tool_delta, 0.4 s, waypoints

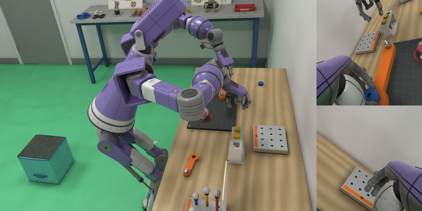R 265 799 1146, 0 100 0, 97 0 -23, 45, tips 15 17 125, 24 77 125, 6 77 126, -10 40 66. L 265 819 1467, 0 100 3, -44 -2 90, 21, tips 16 -31 124, 24 -67 125, 4 -66 124, -10 -42 57. Base. Camera 970, -6 55 83, 99 12 0

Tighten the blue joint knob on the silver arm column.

R500500500500500500499t500500500i500500500m500499500r500500500 L500498500500499591485t504465483i497521493m501515493r500500500 B500500500
